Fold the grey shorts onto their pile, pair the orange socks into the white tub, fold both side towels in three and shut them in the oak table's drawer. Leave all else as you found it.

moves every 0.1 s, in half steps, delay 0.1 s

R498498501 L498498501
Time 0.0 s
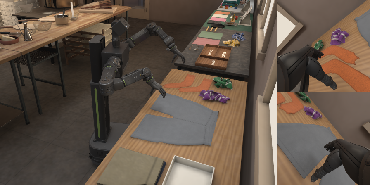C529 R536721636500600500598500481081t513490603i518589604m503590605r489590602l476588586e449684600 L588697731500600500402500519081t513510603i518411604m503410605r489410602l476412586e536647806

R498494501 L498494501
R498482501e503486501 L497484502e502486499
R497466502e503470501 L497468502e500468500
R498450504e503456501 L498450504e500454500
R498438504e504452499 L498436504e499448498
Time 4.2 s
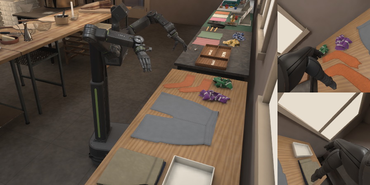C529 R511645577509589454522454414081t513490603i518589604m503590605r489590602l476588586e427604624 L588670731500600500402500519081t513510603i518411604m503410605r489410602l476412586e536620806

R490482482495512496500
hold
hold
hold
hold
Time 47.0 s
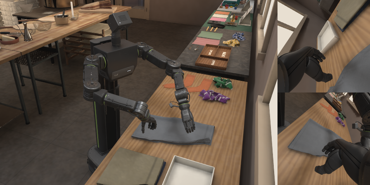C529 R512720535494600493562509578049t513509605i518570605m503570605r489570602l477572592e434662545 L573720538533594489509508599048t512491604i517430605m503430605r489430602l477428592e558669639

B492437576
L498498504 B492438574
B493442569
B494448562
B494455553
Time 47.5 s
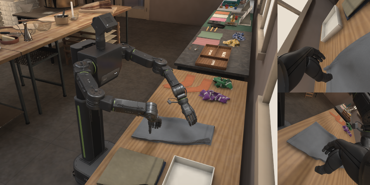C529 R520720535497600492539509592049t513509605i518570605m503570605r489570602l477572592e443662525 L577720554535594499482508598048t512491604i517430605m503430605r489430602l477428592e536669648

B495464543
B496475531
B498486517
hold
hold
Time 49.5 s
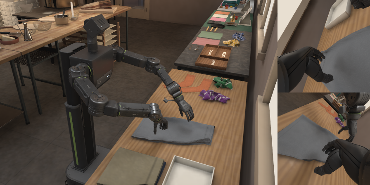C529 R529725539497600494563507577055t513506605i518573605m503573605r489573602l477575592e446663513 L575725571526596505452508587055t513494604i517427605m503427605r489427602l477425592e526671659

R518514512502546496500e504492502 L487514531496482508500
R515516511502546496500 L487516531497482509500
R517516510501546497500 L487516531497482509500
R516516513501544497500 L487516531497480509500
R518516512501544497500 L487516531496480508500
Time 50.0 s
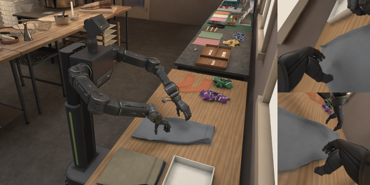C529 R533729541497600496584505554055t513506605i518573605m503573605r489573602l477575592e447661514 L573729577520598505440508580055t512494604i517427605m503427605r489427602l477425592e527674665

R516516513502544496500 L485516532496480508500
R516514513502546496500 L485516532494480509500
R516514513502546496500e526494516 L486516529495482511500
R516516513501546497500 L487516531495482511500
R515516511501546497500 L487516531497482509500
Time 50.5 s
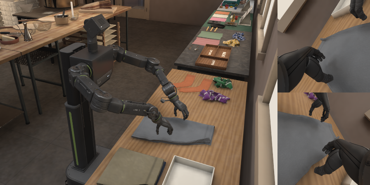C529 R537733543497600498598503520055t513506605i518573605m503573605r489573602l477575592e450660516 L570733584511599504427506568055t512494604i517427605m503427605r489427602l477425592e526677670

R515516511501546497500 L487516531496480508500
R517516510502546496500 L487516531496480508500
R518516512502546496500 L486516529497480509500
R518516512502546496500 L487516531497482509500
R515514511501542497500 L486516529497482509500
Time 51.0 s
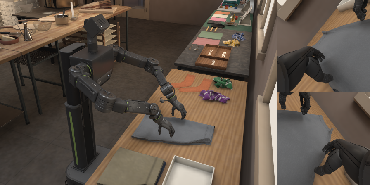C529 R541737545499600500599501485055t513506605i518573605m503573605r489573602l477575592e455663520 L567737590504600502418503557055t512494604i517427605m503427605r489427602l477425592e526679675

R510510508501530497500
L495504511
L497500502
hold
hold
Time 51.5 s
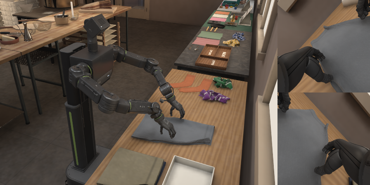C529 R544739547500600500594500466055t513506605i518573605m503573605r489573602l477575592e458667523 L566739594500600500413500550055t512494604i517427605m503427605r489427602l477425592e525681678

R497508499 L497508499e501500494
R496520498498500501500e507508507 L497520499e499504491
R496530498e506510508 L497528499
R494530499 L497530499
R494520499 L497520499
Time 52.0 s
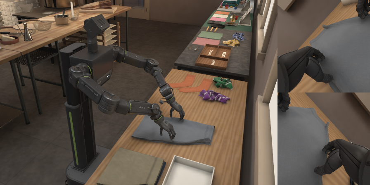C529 R544742546500600500594500466055t513506605i518573605m503573605r489573602l477575592e459668523 L565742594500600500413500550055t512494604i517427605m503427605r489427602l477425592e525682677

L498510501497498499500
R497502499
hold
L498498501500500500500
hold
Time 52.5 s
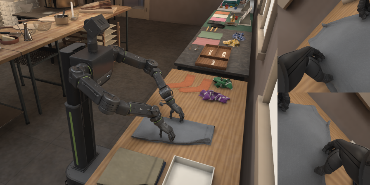C529 R543745546500600500594500466055t513506605i518573605m503573605r489573602l477575592e459669524 L565745593500600499413500549055t513494604i517427605m503427605r489427602l477425592e524683677

R498504501 L500504500
R498510501501500497500 L500510500502502499500
R498514501 L498512501
R498512501 L498510501
R498508501 L498508501500500500500
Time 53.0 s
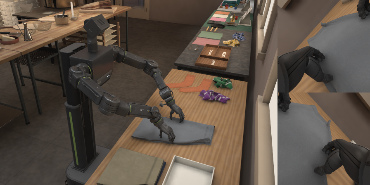C529 R543746546501600500594499466055t513506605i518573605m503573605r489573602l477575592e459670524 L566746593500600500414500550055t513494604i517427605m503427605r489427602l477425592e524684676

R498506501 L498510501
hold
Rr500501500
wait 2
Rt500505500i500494500m500495500r500495500l500496500 Lt500494500i500505500m500505500r500505500l500504500
Rl500496500
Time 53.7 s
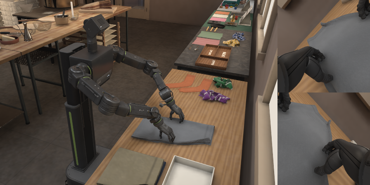C529 R543747546501600500594499466055t512506604i518573605m503573605r490573602l477575592e459671524 L566747593501600500413501550054t513494604i517427605m503427605r489427602l477425592e524684676

R500506500m500495500r500495500l500497500 Lr500505500l500504500
Rt500505500i500495500m500495500r500495500l500501499 Lt500494500i500505500m500505500r500505500l500504500
Ri500495500m500495500r500495500l500502498 Lr500505500l500504500
Ri500495500m500495500r500495500l499504498 Lt500495500i500505500m500505500r500505500l500504500
Rt500505500i500495500m500495500r500495500l499507498 Lt500495500i500505500m500505500r500505500l500504500
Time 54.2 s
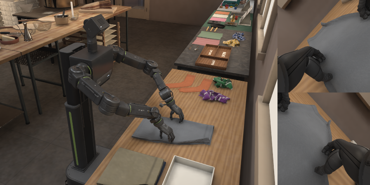C529 R544747546501600500594499466047t512507604i518567605m503567605r490566602l478569593e459671525 L566747593501600500414501550046t513490604i517431605m503432605r489434602l477432592e524684676

Ri500495500m500495500r500495500 Li500505500r500506500l500504500
Rt501506500i500495500m500495500r500495500 Lt500495500i500505500m500504500r500506500l500504500
Ri500495500m500495500r500495500 Lt500495500i500505500m500504500r500506500l500504500
Ri500495500m500495500r500495500 Lt500495500i500505500m500504500r500506500l500505500
Rt500506500i500495500m500495500r500495500 L498506501t500494500i500505500m500505500r500506500l500505500
